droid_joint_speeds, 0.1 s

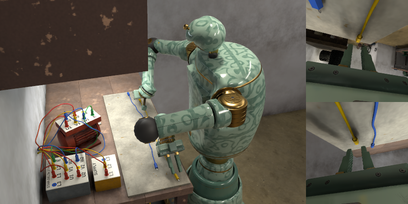R joints 86 57 -118 129 104 -149 43, 349 -396 52, 12 -75 -65, 99 15 0, 22. L joints 96 9 -128 120 140 -124 79, 256 201 51, -16 75 -64, -98 -21 0, 22. Torso joints 298. Base. Camera 474 1096 1020, -11 -82 -56, -99 13 0

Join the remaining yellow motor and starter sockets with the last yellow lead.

[-0.20, -0.05, 0.05, -0.15, -0.26, 0.16, -0.13, 0.80, -0.15, -0.02, -0.05, -0.15, -0.14, 0.02, -0.05, 0.80, 0.000, 0.000, 0.000, 0.00]
